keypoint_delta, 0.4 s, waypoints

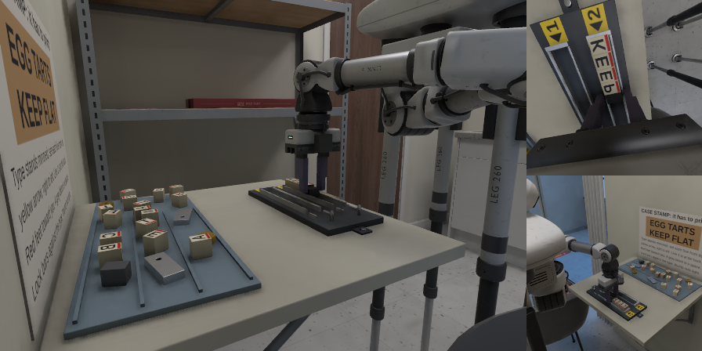R 104 155 657, 0 100 0, 89 0 46, 35. Base. Camera 194, 0 20 98, 100 2 0

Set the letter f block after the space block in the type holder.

R485474494497501503501501495 B500500500
